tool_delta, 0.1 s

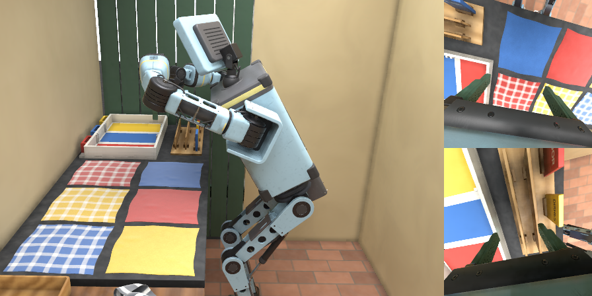R -211 620 2053, 0 100 0, 100 0 4, 81. L -254 503 1679, 0 100 0, 2 0 -100, 110. Base. Camera 1569, 1 36 93, 100 -3 0

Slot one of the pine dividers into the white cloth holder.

R503501511500500501493 L500500500
